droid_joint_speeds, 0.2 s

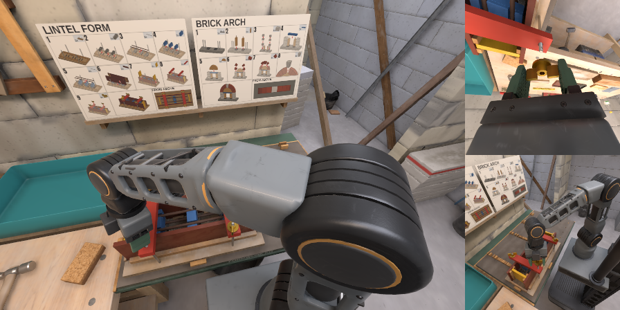R joints -54 1 112 13 63 -72, 253 331 242, -11 18 -98, -86 -51 1, 51. Torso joints 525. Base. Head -12 44. Camera 20 150 677, 70 -15 -69, -21 -98 0

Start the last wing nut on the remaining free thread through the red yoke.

[-0.03, 0.01, 0.06, -0.04, -0.11, 0.07, 0.56, 0.000, 0.000, 0.000, 0.00, 0.00, 0.00]
